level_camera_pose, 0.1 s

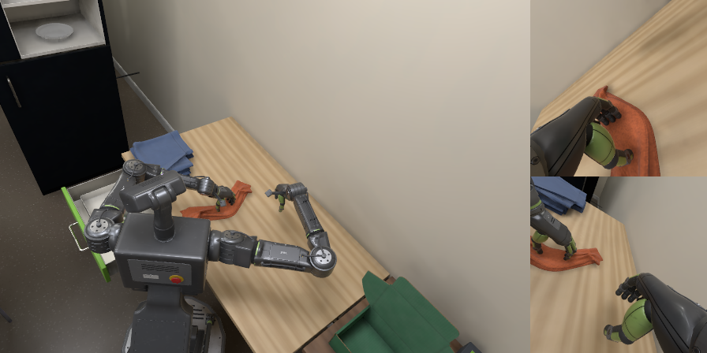R 234 1228 1022, 0 100 -1, -15 1 99, 57, tips 15 10 125, 21 83 125, 4 83 125, -12 84 121, -27 86 109. L -4 1374 1094, 1 100 1, -75 1 -66, 60, tips 15 -10 124, 21 -84 125, 4 -84 125, -12 -85 121, -28 -87 109. Base. Camera 2217, 10 72 69, 99 -14 0
R558807506500600499485501599057t500500500i500500500m500500500r500500500l500500500 L499844524501600501425501434060t500500500i500500500m500500500r500500500l500500500 B500500500

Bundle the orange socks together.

R558807505500600499485501599057t500499500 L499845524501600501425501434060
